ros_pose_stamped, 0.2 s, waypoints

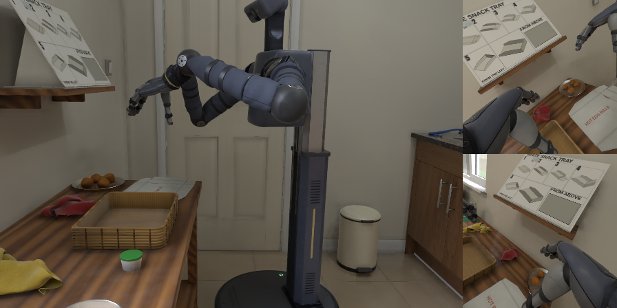R 504 -67 332, 19 38 -90, 95 17 27, 96, tips 15 -12 123, 21 106 124, 4 106 125, -13 107 122, -28 104 102. L 491 234 316, 12 -29 -95, -88 41 -24, 96, tips 15 12 123, 21 -106 124, 4 -106 125, -13 -107 122, -28 -104 102. Base. Camera 442 1406 430, -16 -97 -20, -99 16 1
right_pose: {position: {x: 0.5044, y: -0.0671, z: 0.3321}, orientation: {x: -0.608, y: -0.763, z: -0.215, w: 0.044}}
right_gripper: {position: 0.0960}
right_thumb: {thumb_x: 0.0150, thumb_y: -0.0120, thumb_z: 0.1231}
right_index: {index_x: 0.0211, index_y: 0.1056, index_z: 0.1242}
right_middle: {middle_x: 0.0040, middle_y: 0.1063, middle_z: 0.1253}
right_ring: {ring_x: -0.0125, ring_y: 0.1067, ring_z: 0.1216}
right_little: {little_x: -0.0281, little_y: 0.1044, little_z: 0.1022}
left_pose: {position: {x: 0.4911, y: 0.2341, z: 0.3161}, orientation: {x: 0.519, y: -0.840, z: 0.157, w: 0.025}}
left_gripper: {position: 0.0960}
left_thumb: {thumb_x: 0.0150, thumb_y: 0.0120, thumb_z: 0.1231}
left_index: {index_x: 0.0211, index_y: -0.1057, index_z: 0.1242}
left_middle: {middle_x: 0.0040, middle_y: -0.1062, middle_z: 0.1253}
left_ring: {ring_x: -0.0126, ring_y: -0.1069, ring_z: 0.1215}
left_little: {little_x: -0.0282, little_y: -0.1044, little_z: 0.1022}
base: {forward: 0.0000, left: 0.0000, turn_left: 0.000}

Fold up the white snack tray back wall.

right_pose: {position: {x: 0.5037, y: -0.0667, z: 0.3323}, orientation: {x: -0.608, y: -0.763, z: -0.215, w: 0.044}}
left_pose: {position: {x: 0.4905, y: 0.2347, z: 0.3167}, orientation: {x: 0.519, y: -0.840, z: 0.157, w: 0.025}}
left_index: {index_x: 0.0211, index_y: -0.1056, index_z: 0.1242}
base: {forward: 0.0052, left: -0.0001, turn_left: -0.046}
